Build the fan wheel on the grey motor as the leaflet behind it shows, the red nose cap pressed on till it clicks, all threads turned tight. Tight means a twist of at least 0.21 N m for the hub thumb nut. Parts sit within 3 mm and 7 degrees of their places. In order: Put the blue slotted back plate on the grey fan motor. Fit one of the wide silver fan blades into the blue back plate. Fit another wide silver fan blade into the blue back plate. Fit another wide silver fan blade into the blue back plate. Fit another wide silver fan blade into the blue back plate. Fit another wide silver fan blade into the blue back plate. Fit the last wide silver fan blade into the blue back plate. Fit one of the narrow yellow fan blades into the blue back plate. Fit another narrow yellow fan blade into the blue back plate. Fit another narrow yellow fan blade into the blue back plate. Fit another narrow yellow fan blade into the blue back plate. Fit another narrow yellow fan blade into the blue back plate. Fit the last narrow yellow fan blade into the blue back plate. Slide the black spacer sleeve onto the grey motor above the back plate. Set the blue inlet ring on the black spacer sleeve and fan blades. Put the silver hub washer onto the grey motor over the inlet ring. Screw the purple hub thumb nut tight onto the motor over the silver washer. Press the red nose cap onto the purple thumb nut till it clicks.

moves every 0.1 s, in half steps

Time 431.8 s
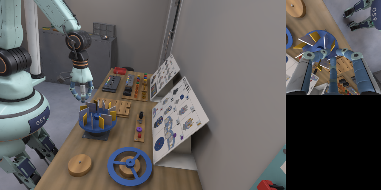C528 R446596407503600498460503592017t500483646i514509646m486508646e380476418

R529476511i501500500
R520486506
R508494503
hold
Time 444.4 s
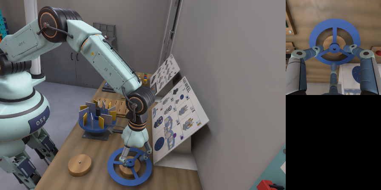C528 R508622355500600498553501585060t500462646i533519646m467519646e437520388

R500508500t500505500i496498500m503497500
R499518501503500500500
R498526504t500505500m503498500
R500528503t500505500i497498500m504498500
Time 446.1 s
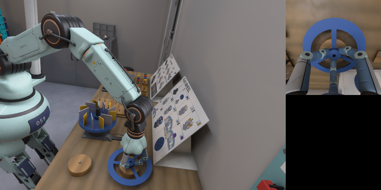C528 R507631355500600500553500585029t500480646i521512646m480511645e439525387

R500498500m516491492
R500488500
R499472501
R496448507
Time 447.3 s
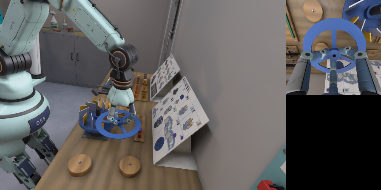C528 R489595376501600499551500586028t500480646i521512646m480511645e416493403

R430446578501496501500
R430454578
R430464578501498501500
R433478575501498501500
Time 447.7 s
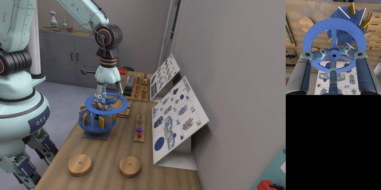C528 R474585393502600499549500587028t500481646i521512646m480511645e398482412

R441496565501498501500
R458516546501498501500
R477530528
R490530512m516492493
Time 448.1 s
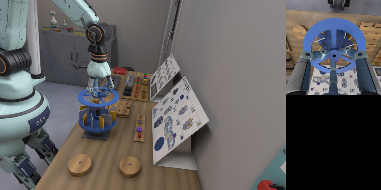C528 R464587404501600499548500588028t500481646i521512646m480511645e390479416

R497522503
R500510500
hold
hold
hold
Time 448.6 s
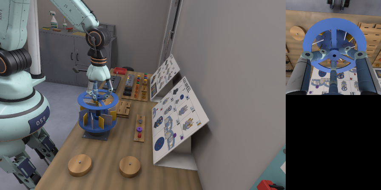C528 R464590404501600500548500588028t500481646i521512646m480512645e392479415

hold
R500500500500502500500
R499504499500504500500
R500506497500506500500
R501506499
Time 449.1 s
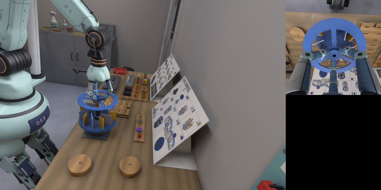C528 R463591404501600500551500586028t500481646i521512646m480512645e392479415

R500506500
R500508500
R500508500
R500508500
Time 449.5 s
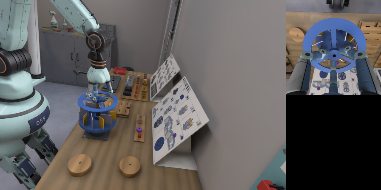C528 R464593404501600500551500586028t500481646i521512646m480512645e393480415

R500506500
hold
R500500500
hold
hold
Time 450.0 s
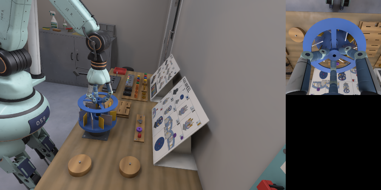C528 R464594404501600500551500586028t500481646i521512646m480512645e394480415

R500510500
R500520500
R499532499
R499536499
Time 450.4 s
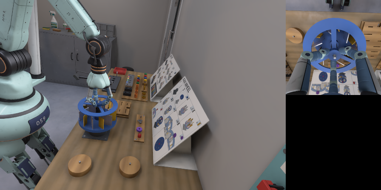C528 R463599403501600500551500586028t500481646i521512646m480512645e397481414

R500528500
R500520500
R500510500
hold
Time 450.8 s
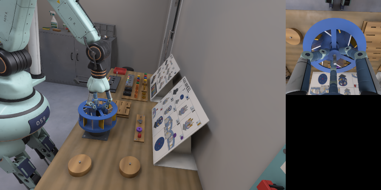C528 R464603404501600500551500586028t500481645i521512646m480512645e400482414

hold
Rt500511495i486493493m512494495
R500498500t500504498i495497498m504498498
R500496500t500499500i501500500m499500500
R500494500t500497500i503501500m497501500
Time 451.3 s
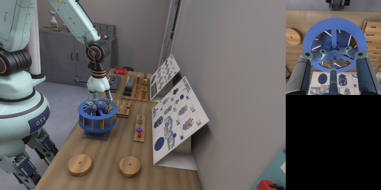C528 R464603404501600500551500586030t500480646i522513646m480512646e399482414

R500484500t500495500i504502500m496502500
R500472500t500487500i509505500m491506500
R506456503500496500500t500488501i507504501m493504501
R517446509500492500500t500492501i503502501
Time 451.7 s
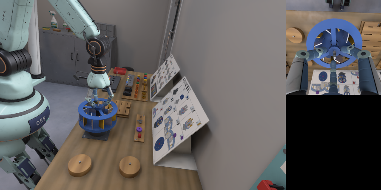C528 R464596404501600500550499587048t500469646i529517646m472516646e396481415

R541460522499480501500
R568486537499468501500
R591514546501460501500
R599534549501454501500
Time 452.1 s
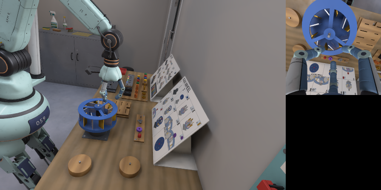C528 R477592411500600500530500595051t500466647i529517647m471517646e404484416

R599548552500454500500
R596556552501454499500
R592564550501456499500
R589572547501458499500
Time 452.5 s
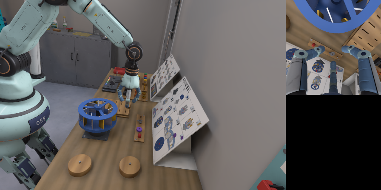C528 R498604422499600500496500600051t500466647i529517647m471517646e424497420

R581576541501462499500
R571576537501466499500
R553570527500476497500
R534558518500484497500
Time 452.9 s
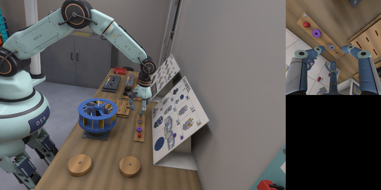C528 R514619430499600499472500596051t500466647i529517647m471517646e439514424

R517542509
R506528503
R500514500501500499500
R500504500
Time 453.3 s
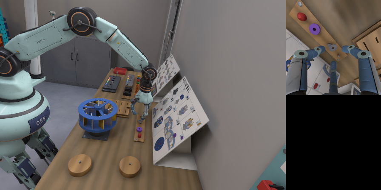C528 R516626432500600500468500595051t500466647i529517647m471517646e442518424

hold
hold
hold
R500502503493502498500t500512500i489494500m510494500
R498506507485502495500
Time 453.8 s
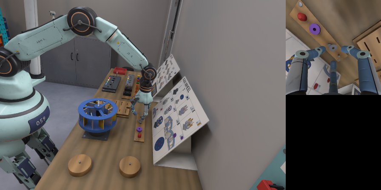C528 R516626432501600496469504595042t500472647i525515647m474515647e442518425

R497508511478504494500t500512500i489494500m511494500
R497510517472506491500t500503499i495497498m504498499
R498512516472506491500t500508497i489494495m511494496
R500514511476506492500t500503499i496497498m504498498
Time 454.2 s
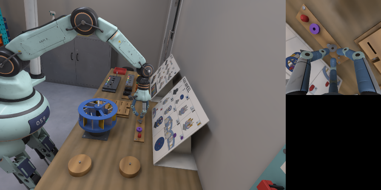C528 R516629434506597477474523594019t500482645i514508644m485509645e442519432

R498518504485504495500t500508497i491495496m509495496
R499518499493502498500t500497502i504502503m497502502
R500512497t500497502
hold
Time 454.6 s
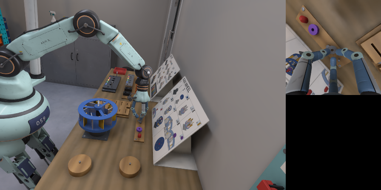C528 R515632434507596472476528593020t500481646i515509646m485509646e443521434

hold
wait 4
R499502499
R499506496
R500510494500502500500
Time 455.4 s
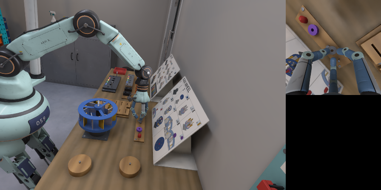C528 R515632434507596472476528593022t500481647i516510647m483510646e443521434

R500510497
R501508499
R501506499
hold
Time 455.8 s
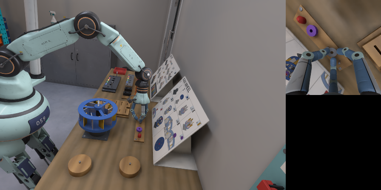C528 R515634433507596472476528593022t500481647i516510647m483510646e444522434

R500504500
R500504500
R500500500
Ri501501500
hold
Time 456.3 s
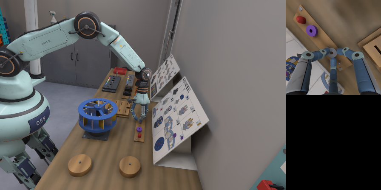C528 R515634433507596472477528593023t500480647i517510647m483510646e444523434

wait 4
R500500497t500499499
R500500494
R502502493
R503500492
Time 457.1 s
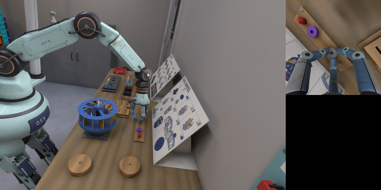C528 R516634432507596472477528593024t500480646i517510647m483510646e444523434

R504500490i499499500m501499500
R504500490t500503499i494496497m506497498
R502500490t500507497i489493494m510494495
R502500493t500509496i487493493m512493493
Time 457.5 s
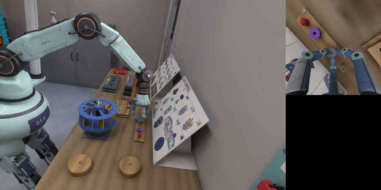C528 R516634430507596472477528593018t500481645i513508645m487508645e444523433

R502498496t500500501i504502502m496502501
Rt500495503
hold
hold
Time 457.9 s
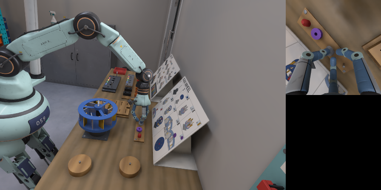C528 R516634430507596472477528593021t500481646i516509646m484509646e444523432

Rt500492500i508505500m492505501
Ri507504500
hold
hold
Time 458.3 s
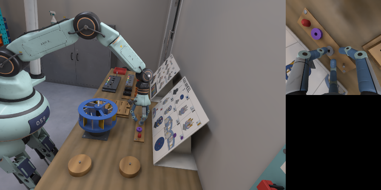C528 R516634430507596472477528593036t500474646i522513646m478513646e444523432

hold
R500500500m498501500
R500498500
R500496500
R500490500
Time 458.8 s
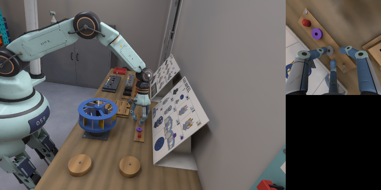C528 R516633430507596472477528593039t500473646i523513647m476514646e444522432

R500484500501502499500m501500500
R500482497506512497500
R502488493513526496500
R503492492517538495500
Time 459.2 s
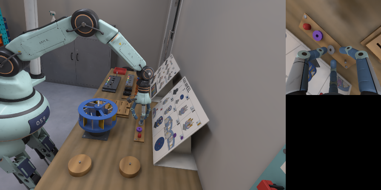C528 R517630429506597478490523597038t500473646i523513647m477514646e443520430

R504494493518542496500
R504494490518546496500
R504494490518546499500
R504494490518546499500
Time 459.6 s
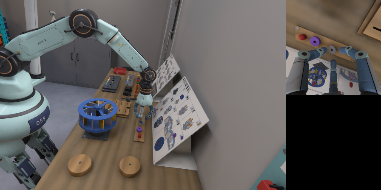C528 R517629427502600490524509597038t500473646i523513647m477514646e443520426

R503496492517544500500
R503496492514538500500
R502496496510526502500
R500498497506514503500
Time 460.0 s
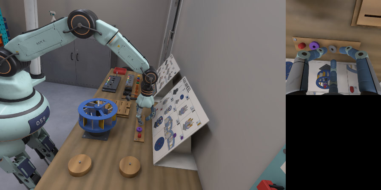C528 R518628426500600499547500588038t500473646i523513647m477514646e444520422

R500500497503506500500
hold
R500500500500500500500
hold
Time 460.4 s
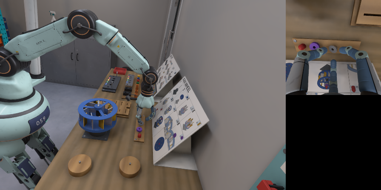C528 R518628426500600500549500587038t500473646i523513647m477514646e444521422

hold
R500500497504502502500t500504500i496498500m504497500
R502500493510508504500
R505502487518512507500t500504500i496498500
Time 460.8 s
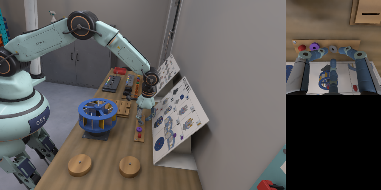C528 R518628425498600505552496585031t500476646i521512647m480512646e444521420

R505502485522516509500t500504500i496498500m504498500
R506502483524518510500t500504500i496498500m504498500
R505504485524516510500t500504500i496498500m504498500
R503508486521514510500i496498499m503498499
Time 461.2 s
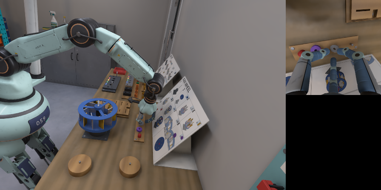C528 R519629422492597523563487577022t500481646i516510647m484510646e447527413

R502510490517512509500t500507497i490494495m509494495
R500514497t500502499i496497498m504498498
R499516501504502502500t500507497i492495496m509495496
Rt500499501i502501501m498501501
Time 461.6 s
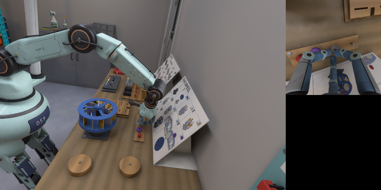C528 R519632422490595530567484573008t500486644i509505643m491506643e449532410

R500502500t500503499i496498499m503498499
Rt500495503i507504504m493504504
Rt500496502
hold
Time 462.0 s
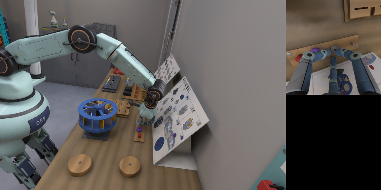C528 R519632422490595530567484573017t500483646i514508646m486508646e449532410

Ri503502501
hold
hold
R499504501
R498508504497502500500
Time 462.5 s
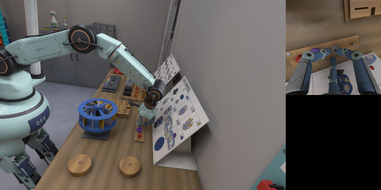C528 R519632422490595530567484573020t500482647i516509647m484509647e449532410

R498510504
R500508503
R500508503
R500508503
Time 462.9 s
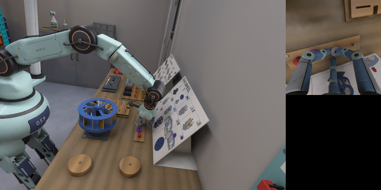C528 R519634423490595529567485573020t500482647i516509647m484509647e449532411

R499508501
R500500500
hold
hold
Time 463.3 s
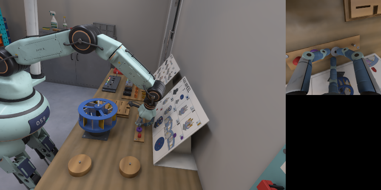C528 R519634423490595529567485573020t500482647i516509647m484509647e449532411

R500500500
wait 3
R500502503
R497502506
R497502508
R497502508
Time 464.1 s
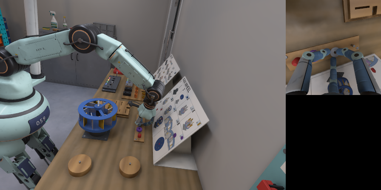C528 R518634424490595529567485572020t500482647i515509646m484509647e449532411

R498500507
R498500507
R497498506
hold
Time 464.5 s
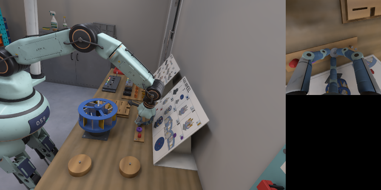C528 R518634425490595529567485573020t500482647i515509647m484509647e449531412

hold
hold
Rt500488500i510506500m490506500
R501498501t500487500i511506500m489506500
R500496500
